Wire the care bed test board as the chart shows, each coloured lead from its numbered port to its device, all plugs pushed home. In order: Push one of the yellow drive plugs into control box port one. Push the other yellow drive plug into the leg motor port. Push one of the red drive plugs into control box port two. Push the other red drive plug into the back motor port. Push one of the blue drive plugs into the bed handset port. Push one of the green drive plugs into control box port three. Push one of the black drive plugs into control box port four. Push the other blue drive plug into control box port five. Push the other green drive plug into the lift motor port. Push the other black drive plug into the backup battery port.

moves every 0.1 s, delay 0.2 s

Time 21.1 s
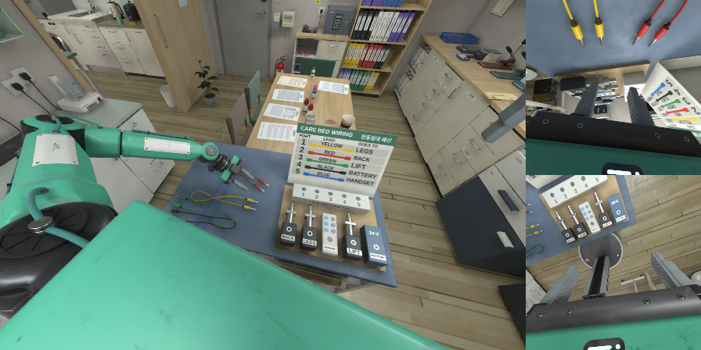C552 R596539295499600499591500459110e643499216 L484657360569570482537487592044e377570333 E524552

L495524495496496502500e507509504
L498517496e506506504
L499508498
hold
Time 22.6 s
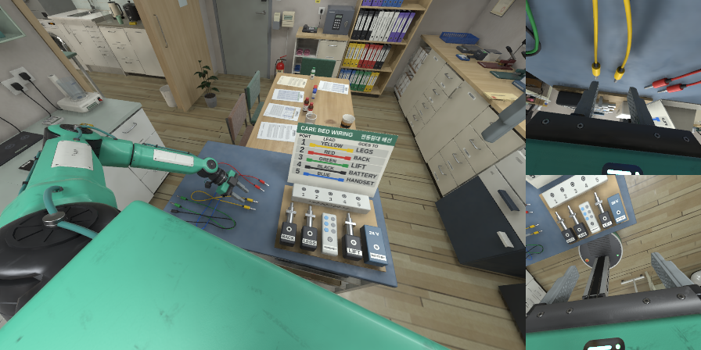C552 R596539295499600499591500459110e643499216 L480672357568571480528500596044e379574334 E524552

L504503500
L504503500
L504503499
L504503499
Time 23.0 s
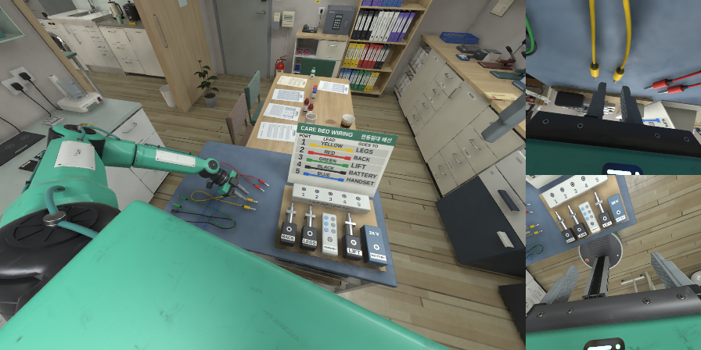C552 R596539295499600499591500459110e643499216 L482673357568571480528500596022e381575335 E524552

L504503499
L503504499
L503504499
L503504499
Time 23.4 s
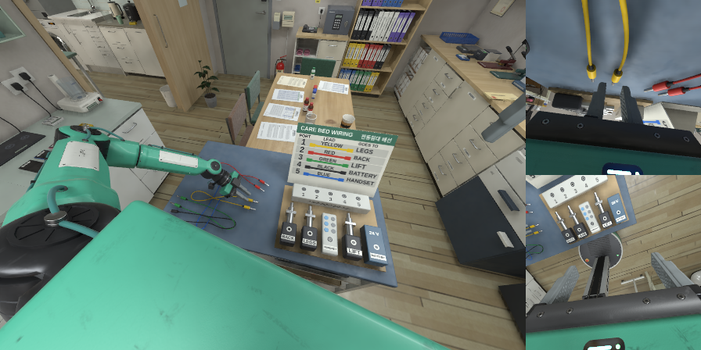C552 R596539295499600499591500459110e643499216 L484675357568571480528500596022e382577336 E524552

L503504499
L503503499
L502503499
L500503499
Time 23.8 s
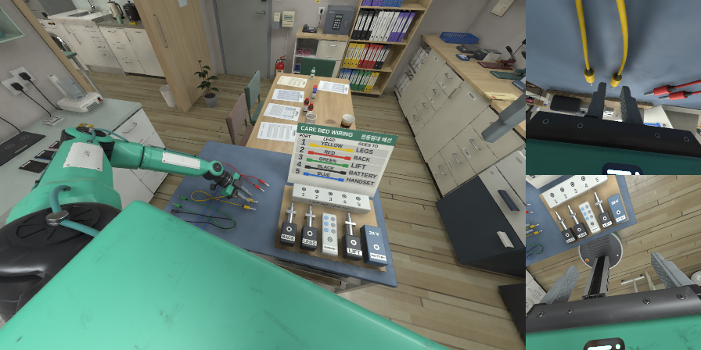C552 R596539295499600499591500459110e643499216 L485677357568571480528500596022e384579337 E524552

L500504499
L500504499
L500504499
L500505499
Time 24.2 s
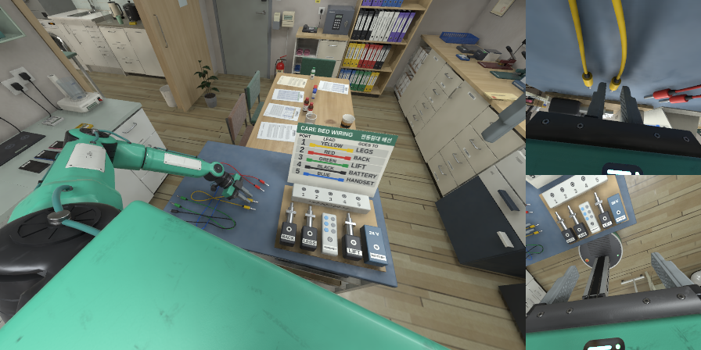C552 R596539295499600499591500459110e643499216 L485679357568571480528500596022e385580337 E524552

L500505499
L500505499
L500499499
hold
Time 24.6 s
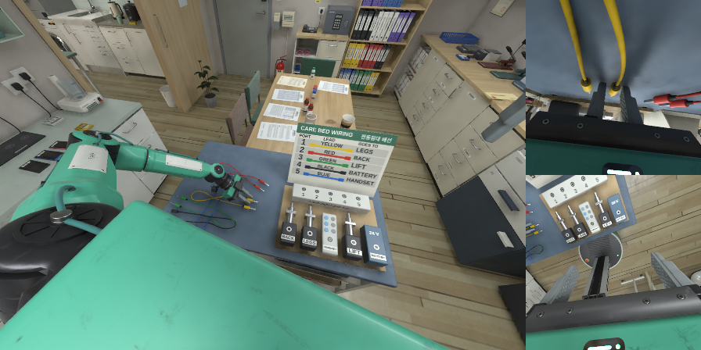C552 R596539295499600499591500459110e643499216 L485681358568570480528500596022e385582337 E524552

hold
hold
hold
hold
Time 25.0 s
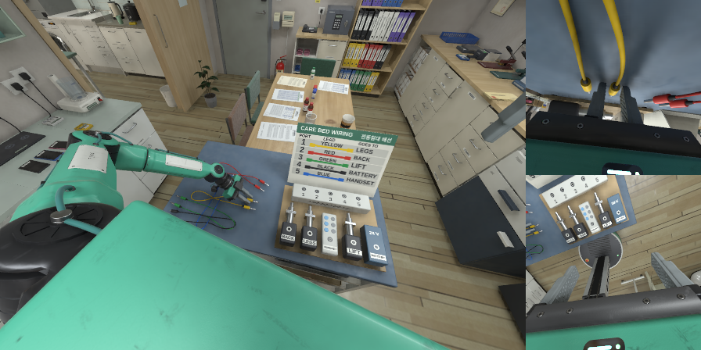C552 R596539295499600499591500459110e643499216 L485681357568571480528500596022e385581337 E524552

L500499499500500500478
hold
hold
hold
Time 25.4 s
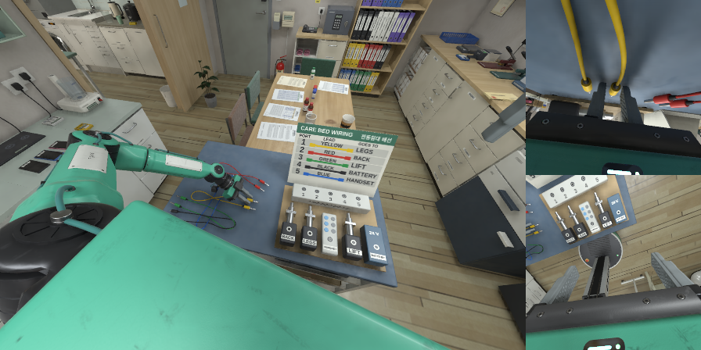C552 R596539295499600499591500459110e643499216 L485681357568571480528500596013e385581337 E524552

hold
hold
L500491499500500501500
L501482499500501502500
L504473500501505503500
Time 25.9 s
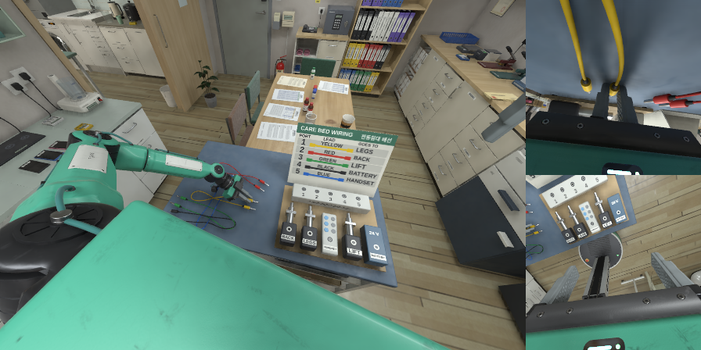C552 R596539295499600499591500459110e643499216 L485680357568571480528500596012e385581337 E524552

L508468500502509505500
L512467500503513509500
L516470500505517511500e524475523
L517474501506519512500
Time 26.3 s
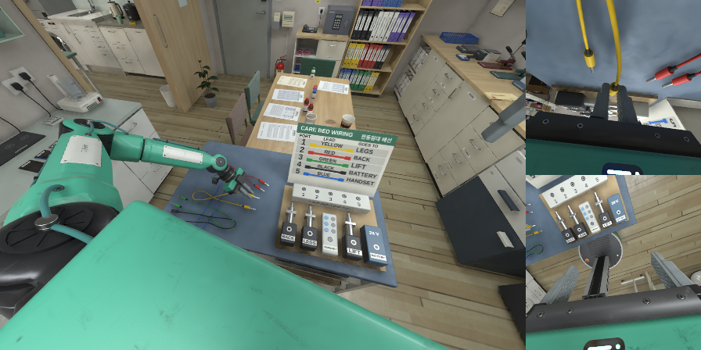C552 R596539295499600499591500459110e643499216 L488669358561575476537500593012e385574339 E524552

L517477501507519512500
L517479500508519511500
L517480500509519510500
L517482501509519510500
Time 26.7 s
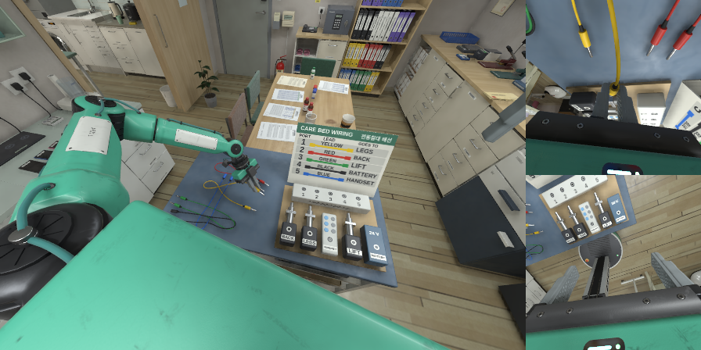C552 R595539295499600499591500459110e643499216 L496657358537588469564500577012e399562350 E524552

L517483501510519509500
L518483501511519508500e536481514
L517484501512519508500e536481512
L517485501512519507500e537483510
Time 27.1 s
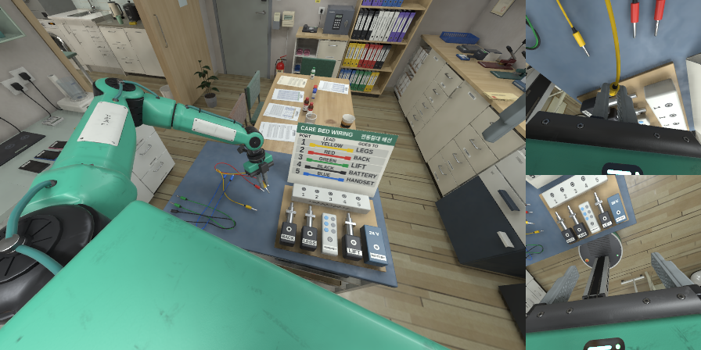C552 R595539294499600499591500459110e643499216 L503650359518595474581500559012e410557355 E524552

L518486500512519506500e535483508
L517487501513519505500e532485506
L517487501513520503500e529486504
L518488501513520502500e527486503
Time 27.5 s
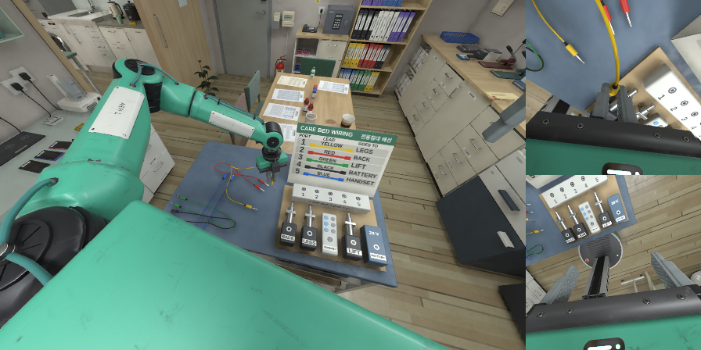C552 R595539294499600499591500459110e643499216 L512644359502600492596501529012e428547360 E524552

L518489502514519502500
L518490502514519501500
L518491501513519500500
L518492501514519498500
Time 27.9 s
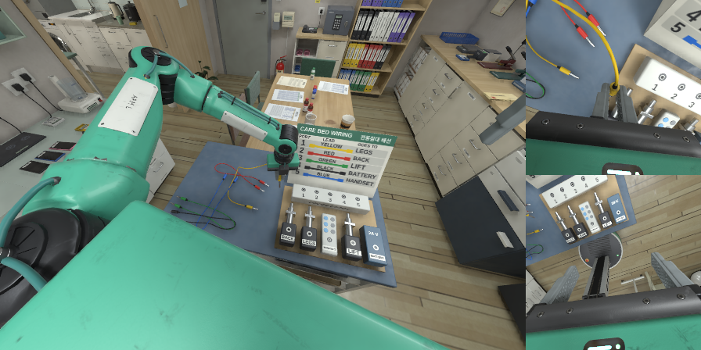C552 R595540294499600499591500459110e643499216 L519641360499600510600501504012e436543361 E524552

L518494501514519497500e515492499
L519495501513519497500e514494499
L520496501513519496500e510498500
L519498502513519494500e508501500
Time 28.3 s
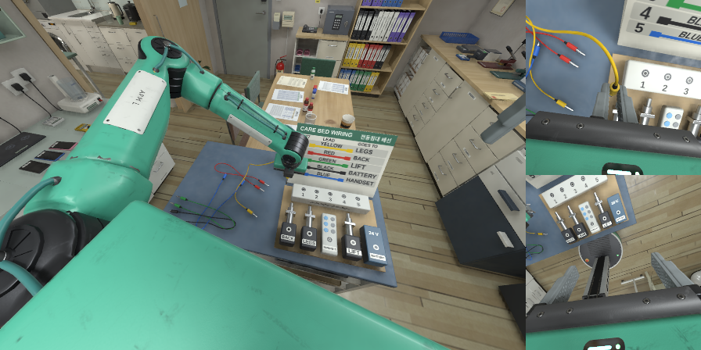C552 R595539294499600499591500459110e643499216 L529637361509595531596501471012e445537361 E524552

L519501501512520493500
L519504501512519493500
L519506501512519492500
L520510501511519491500
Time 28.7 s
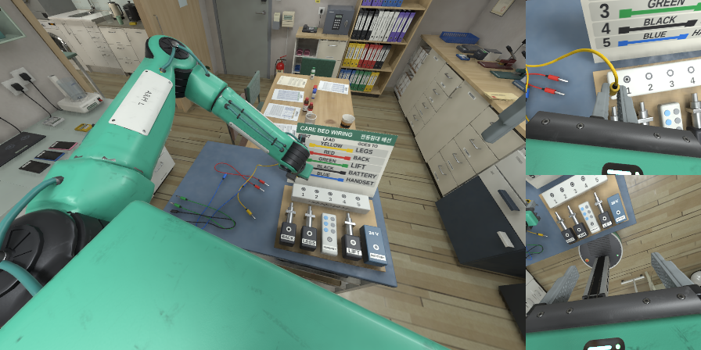C552 R595540294499600499591500459110e643499216 L536637362526587542585500448012e447538361 E524552

L519515501510518490500
Re500500501 L515522500507515491500e496530501
Re499500503 L510527500505511493500e498531500
L505524499503506496500
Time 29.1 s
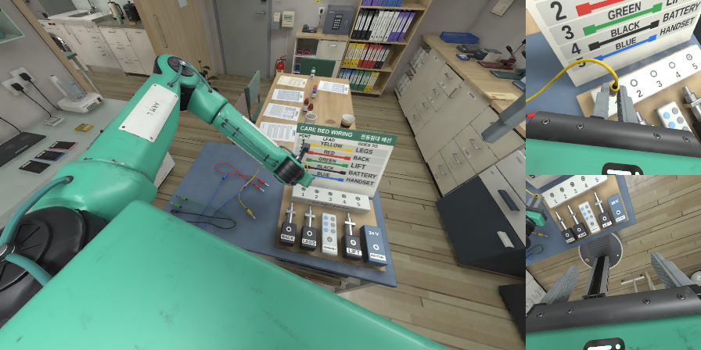C552 R595540294499600499591500459110e643499216 L545643363548575545568501427012e446547362 E524552

L501517499
L500508500500501499500
hold
L499499499500500500500
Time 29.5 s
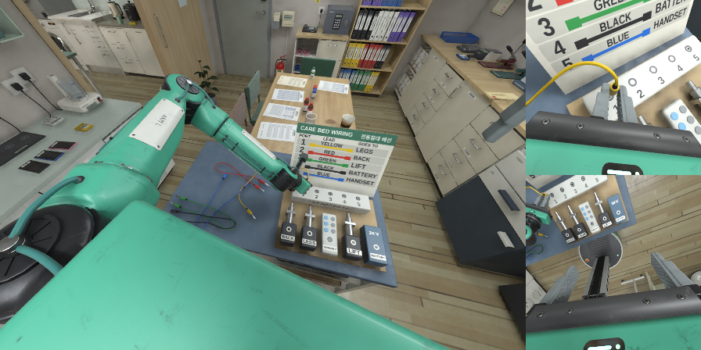C552 R595539294499600499591500459110e643499216 L548652363556571543561500421012e446559362 E524552

L499499499
L499500500
L498506501501500499500
L498511501502500498500
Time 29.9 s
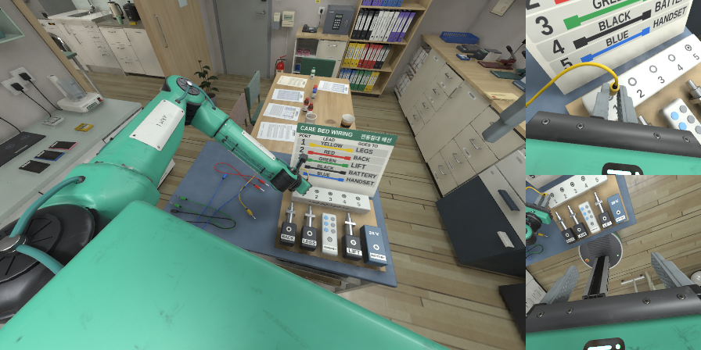C552 R595539294499600499591500459110e643499216 L548652363556571543561500421012e446559362 E524552

L499510500
L499506500
L499504499
L499503499
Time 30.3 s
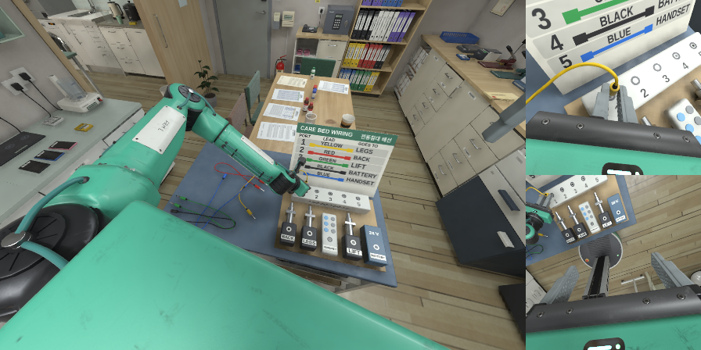C552 R595539294499600499591500459110e643499216 L548656364557569544561500421012e445563361 E524552

L499502499
hold
hold
hold
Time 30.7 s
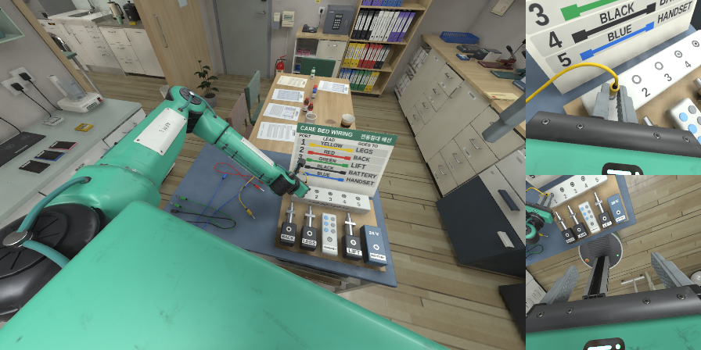C552 R595539294499600499591500459110e643499216 L548658364557569544561500421012e445565361 E524552

hold
hold
L498499499
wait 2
L498504499e504500500
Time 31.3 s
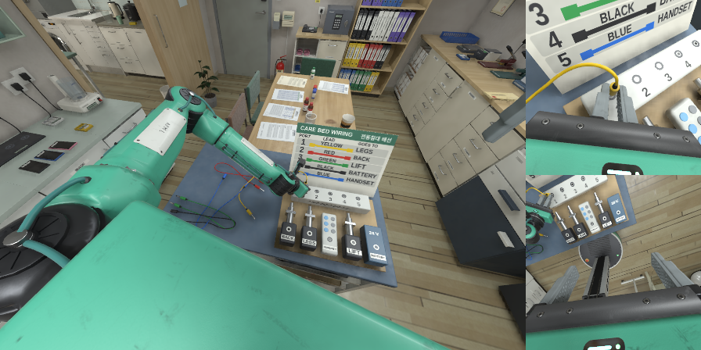C552 R595539294499600499591500459110e643499216 L547658364557569544561500421012e445565361 E524552

L498508499
L498510499
L498512499
L498514499
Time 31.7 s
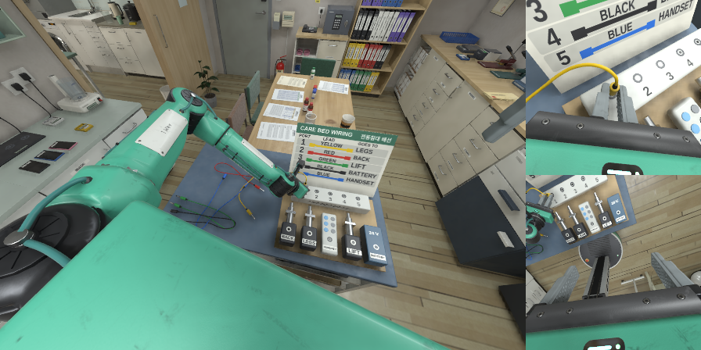C552 R595539294499600499591500459110e643499216 L547660364557568545561501421012e445567361 E524552

L497515498
L496518498
L496519497
L496514497
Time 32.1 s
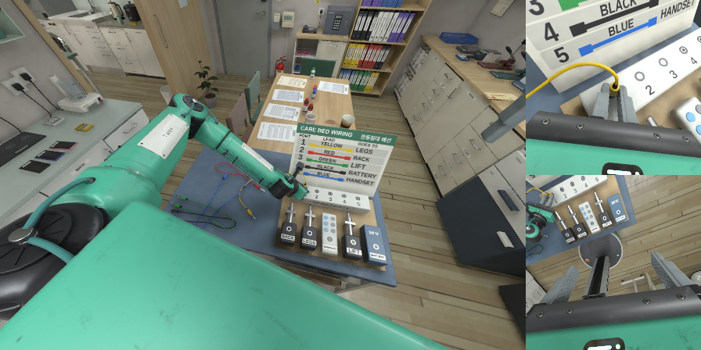C552 R596540295499600499591500459110e643499216 L548663364558568546562501421012e445570361 E524552

L496512497
L497508498e506496501
L497504498e508494501
L498503498
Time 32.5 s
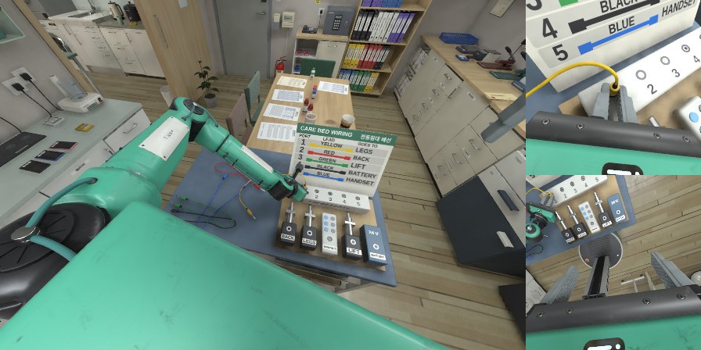C552 R596540295499600499591500459110e643499217 L548664365558567546561501421012e445572361 E524552

hold
hold
hold
hold
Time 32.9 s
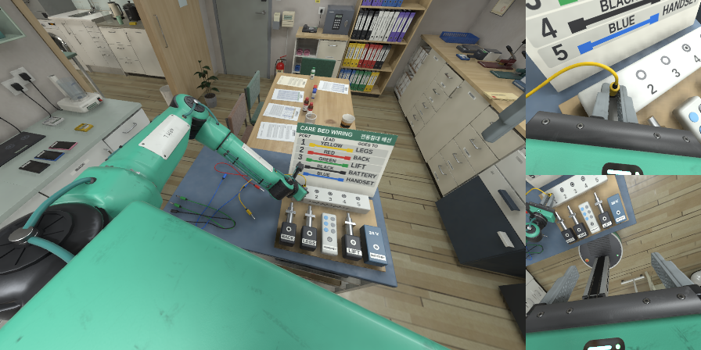C552 R595539295499600499591500459110e643499216 L548664364557568545561500421012e446570361 E524552

hold
L497502498499500501517
hold
L499498499
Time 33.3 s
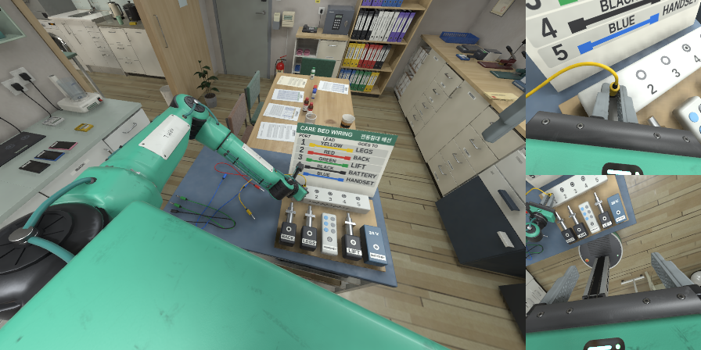C552 R595539295499600499591500459110e643499216 L548664364557568545561500421014e446570360 E524552

hold
hold
L499497499
L496490498500499500500
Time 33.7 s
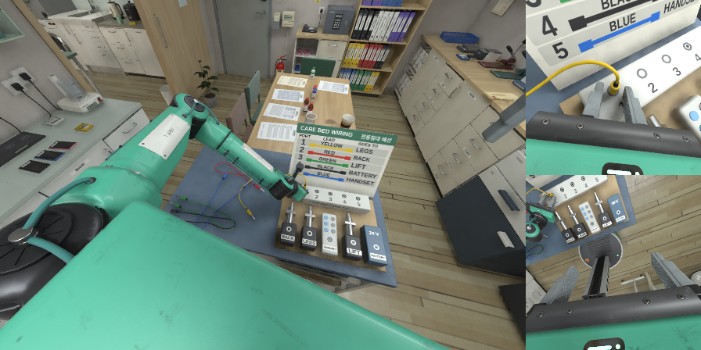C552 R595539294499600499591500459110e643499216 L547665364557569544561500421029e446570360 E524552

L491482496500498499500
L486471495498493498500e487484502
L482463494495486498500e487480502
L478462496489478498500e487479501
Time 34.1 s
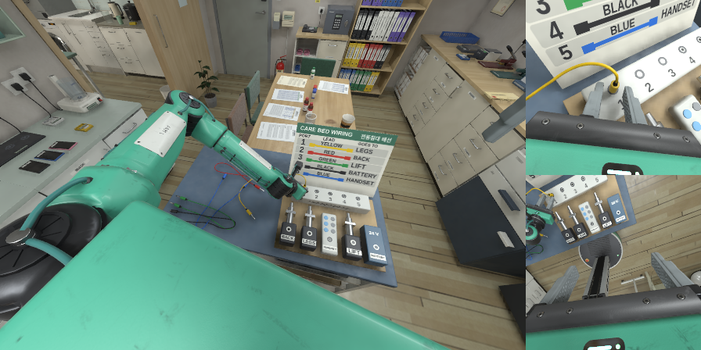C552 R595539294499600499591500459110e643499216 L545659362556569546564499423029e443568361 E524552

L476467499483472499500e486478501
L476477499479470501500e491483500
L479489496476472502514e491488500
L487500491473475500500e495498499
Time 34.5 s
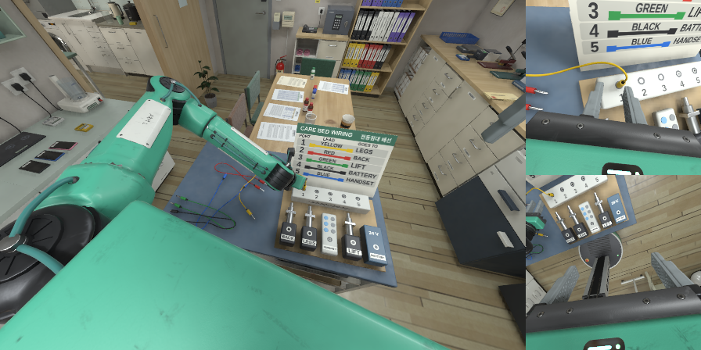C552 R595540294499600499591500459110e643499216 L536644361541577548586485451029e437558362 E524552

L494506491472477498500e494505499
L492508511477480497500e486507498
L485505536485482496500e480503497
L478497550493486498500e481495497
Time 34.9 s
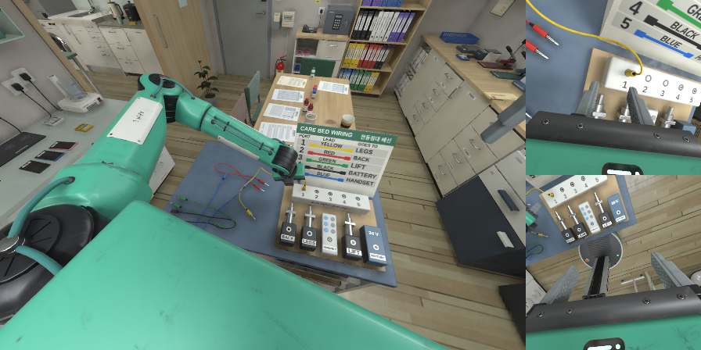C552 R595540294499600499591500459110e643499216 L531645359527592526596473493043e433557361 E524552

L472490551497490503500
L465490535491493508500
L459496512482495510500
L457503484473496506500
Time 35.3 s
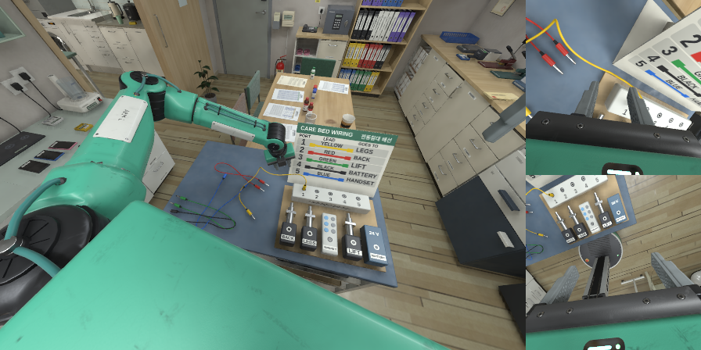C552 R595539294499600499591500459110e643499215 L519643380520597517596477517043e423554359 E524552

L457509461467496500500
L457513449466493495500e460521485
L458513446468488492500e455521480
L461516449471485491500e454522476
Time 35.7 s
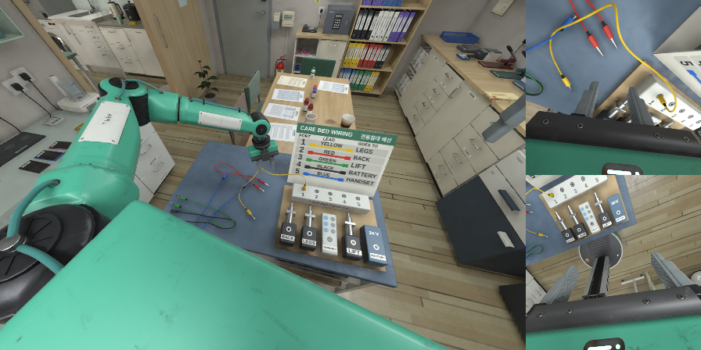C552 R595539294499600499591500459110e643499215 L502645371517597480595489529043e413557356 E524552

L465520454474483492500e460524475
L473529463479484495500e471522479
L480536472485487497500e484523485
L487537482491492498500e495521492
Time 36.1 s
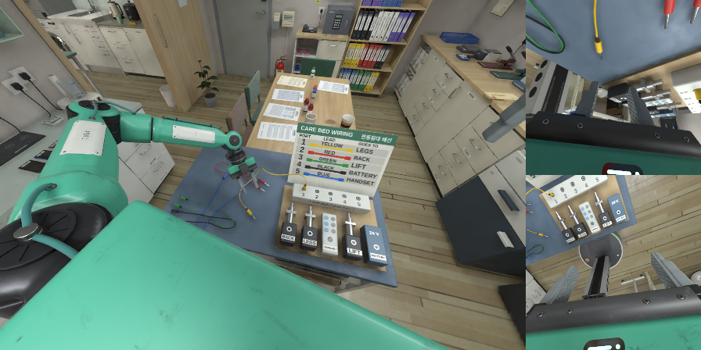C552 R595539294499600499591500459110e643499216 L487653351537578450584495554043e393566346 E524552

L493533490496496499500e503517498
L497524495
L498516496
L499507497500500500500
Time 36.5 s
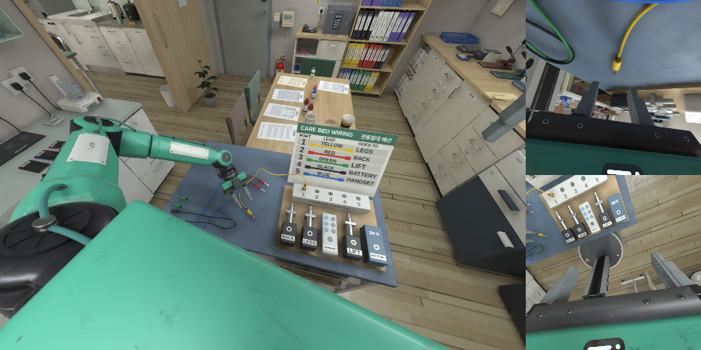C552 R596539295499600499591500459110e643499216 L482670344544571445578500563043e390575342 E524552

hold
hold
hold
hold
hold
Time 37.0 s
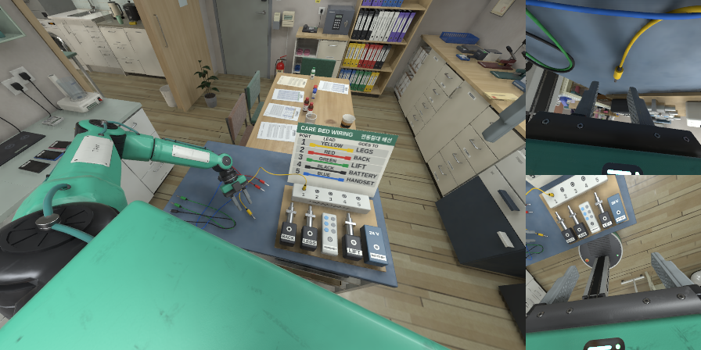C552 R595539295499600499591500459110e643499216 L481672344544571445578500563043e390577342 E524552

L500499500
hold
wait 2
L505504496500499500478
L509509492500498500500
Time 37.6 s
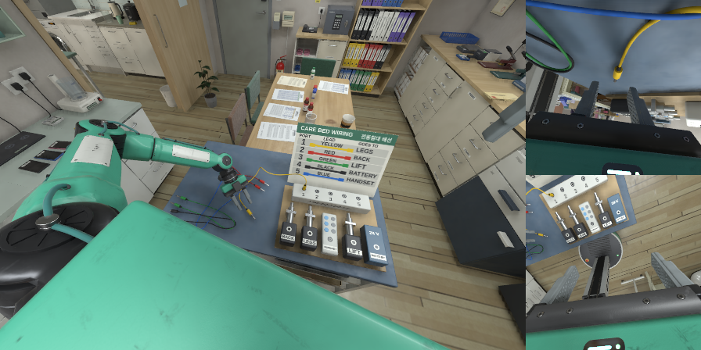C552 R595539295499600499591500459110e643499216 L482672344544571445578500563043e390577342 E524552

L509512491
L508513493500499500500
L505512496
L501510498
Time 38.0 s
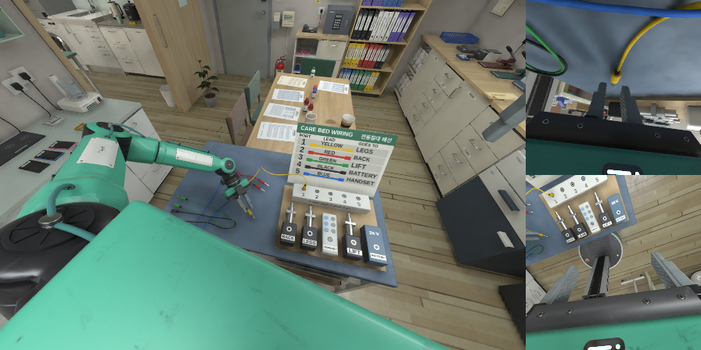C552 R595539295499600499591500459110e643499216 L485677341545571446577500564021e393580343 E524552

L500508498
L500506499
L500503500
hold
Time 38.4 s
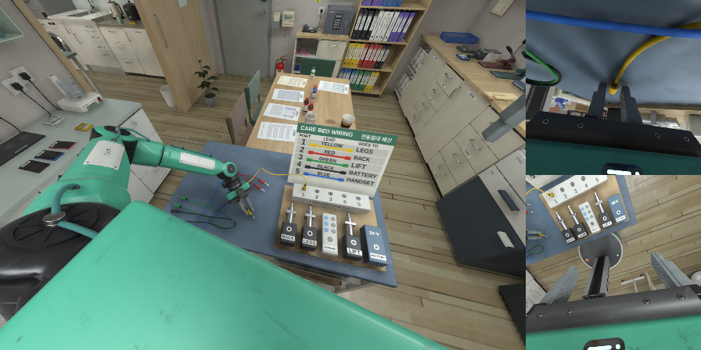C552 R595539295499600499591500459110e643499216 L486681341545571446577500564021e395583343 E524552

hold
L499501499500500500479
hold
L499501499
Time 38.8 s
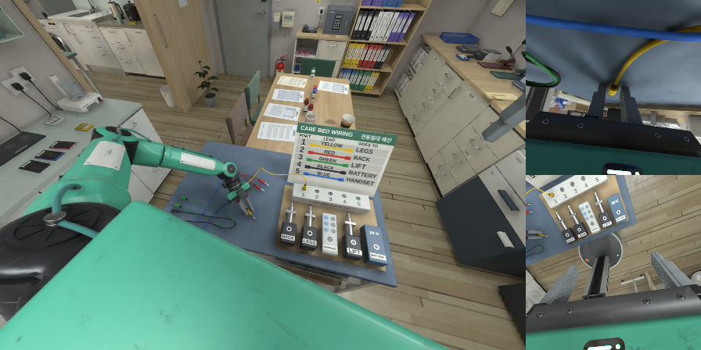C552 R596539295499600499591500459110e643499216 L486681341546571446577500564018e395583343 E524552

hold
hold
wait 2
L500492499
L502482499501501501500e500488504
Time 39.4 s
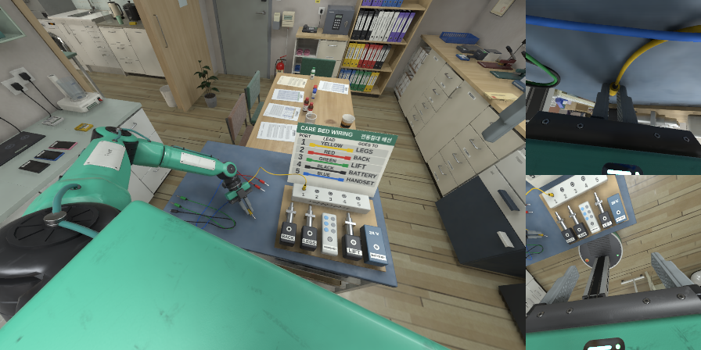C552 R595539295499600499591500459110e643499216 L486681341546571446577500564012e395583343 E524552

L505471497503504502500
L508466495504508504500
L513465493507513505500
L517467492510516506500
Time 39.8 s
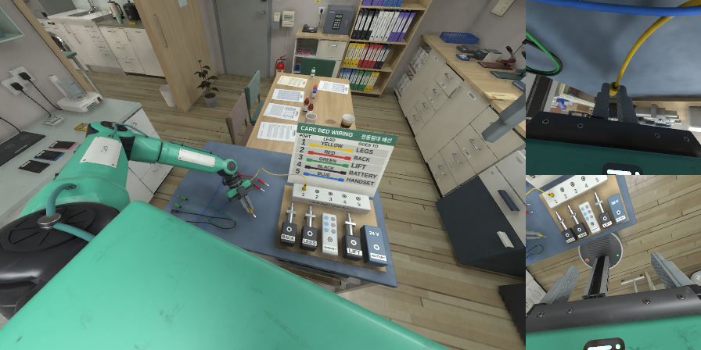C552 R595539295499600499591500459110e643499216 L487672340542573446579500561012e394576345 E524552

L518471491511517507500
L518474491512518506500e531478519
L518477491513519505500
L519478491513519504500
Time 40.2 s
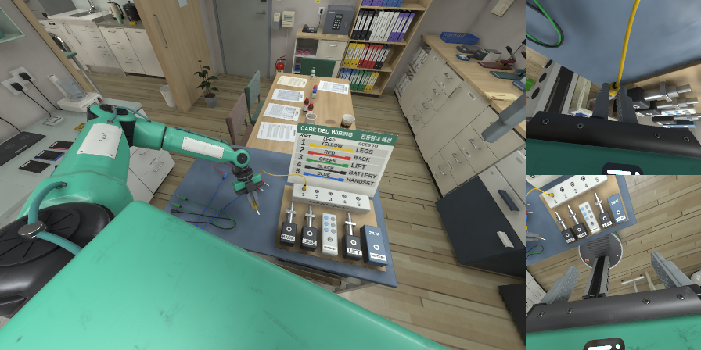C552 R595539295499600499591500459110e643499216 L495659337522584450591500541012e404566352 E524552

L519479491513518503500
L519481491514518502500
L520482491514519501500
L520483491514519501500
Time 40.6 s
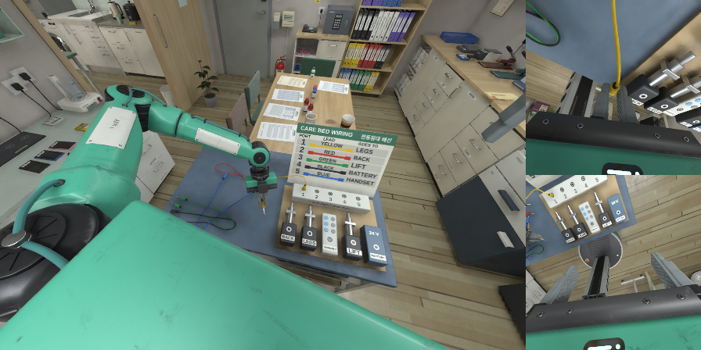C552 R595539294499600499591500459110e643499216 L502651334507592462599500517012e414560357 E524552

L520485491514518499500e536483508
L520486491514518498500e535483505
L520487491514519497500e534486503
L520488491514519496500e531487502
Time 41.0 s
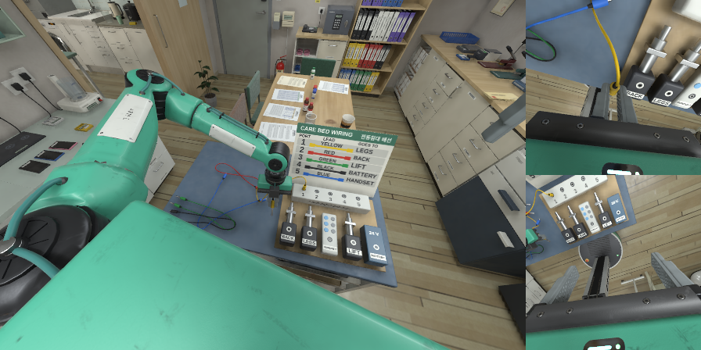C552 R595540294499600499591500459110e643499216 L511644330498598482599500488012e429553361 E524552

L520489490514518495500
L520490490514518494500
L520493490513519492500
L520494491512519491500
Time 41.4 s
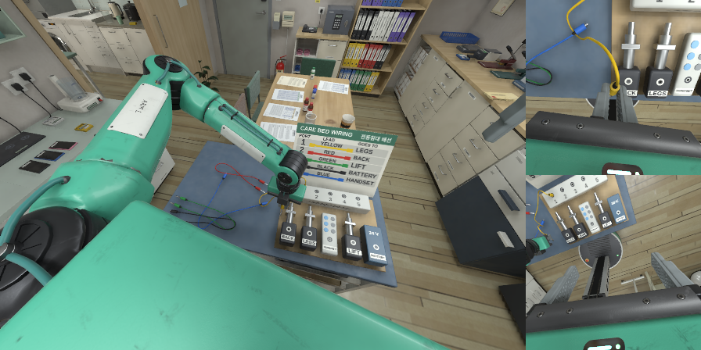C552 R595540294499600499591500459110e643499216 L520639327501600504592500461012e443547362 E524552

L520496490512518491500
L520497490512518490500e517499499
L520500489511518489500
L519502488510518488500
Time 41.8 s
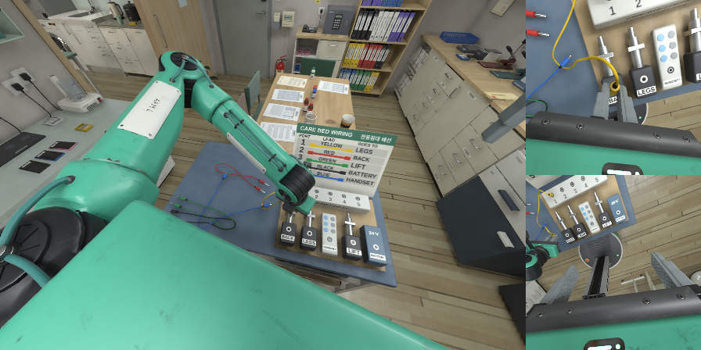C552 R595540294499600499591500459110e643499216 L530636323517596521577500437012e452545361 E524552

L518504488509518487500
L517506488509518487500
Re500500501 L516511489508517486500e498524500
L515516488507517485500e494528500
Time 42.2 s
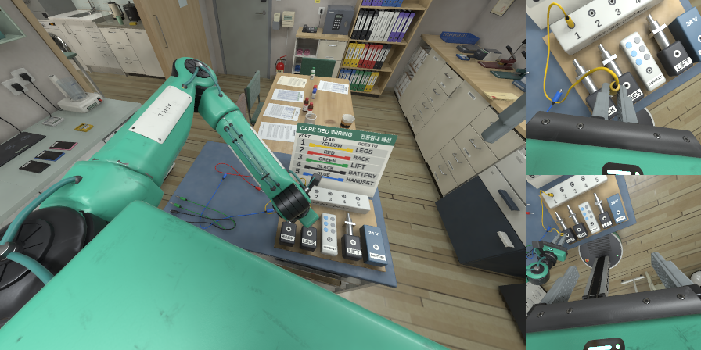C552 R595540295499600499591500459110e643499216 L539638317543586528554500416012e457552361 E524552

L512522490505514487500
L508527492504510491500
L503525495502506495500
L500517498
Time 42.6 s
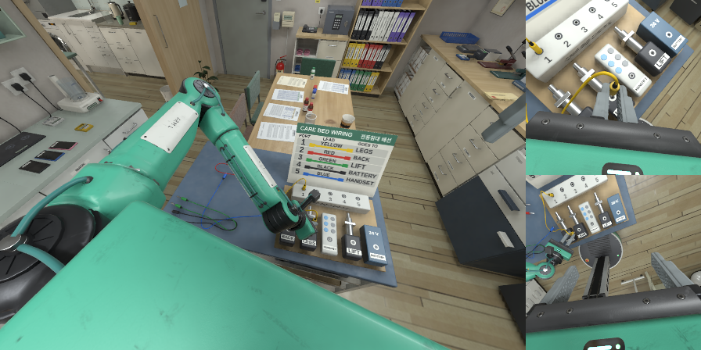C552 R595540295499600499591500459110e643499216 L546645314562574524536500407012e456562361 E524552

L499508500
L499503499
hold
hold
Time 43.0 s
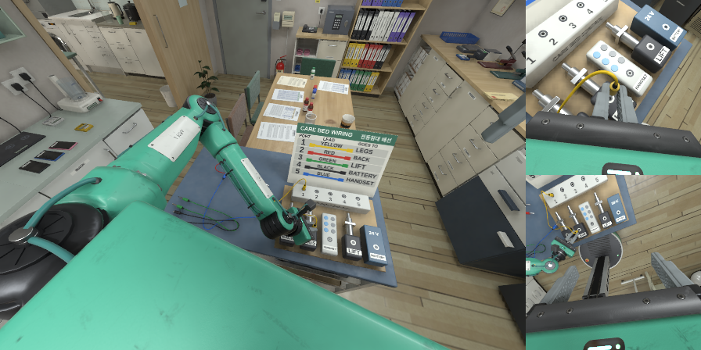C552 R595540294499600499591500459110e643499216 L547653312567571522531500405012e454571360 E524552

hold
hold
L498499500
Le500497501
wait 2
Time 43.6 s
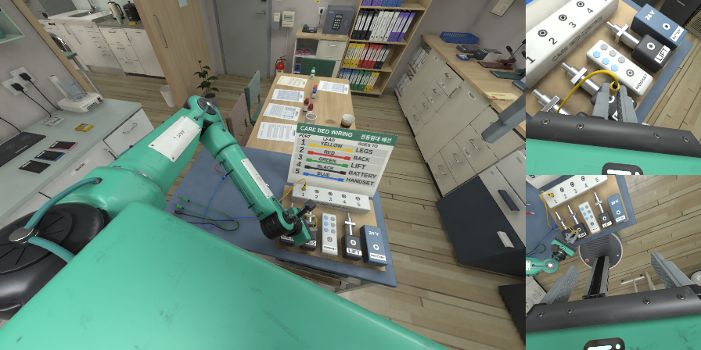C552 R595540295499600499591500459110e643499216 L547653312567571522531500405012e454571360 E524552

L498499499
hold
L498503499500500499500
L498510498501500498500
